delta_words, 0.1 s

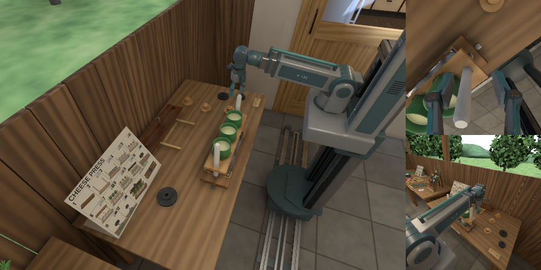R 183 761 1045, 0 100 -1, 88 0 48, 56. Base. Camera 1030, -1 73 68, 100 1 0

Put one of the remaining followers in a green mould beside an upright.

R left 2 down 51 away 44 tipaway 0 B500500500
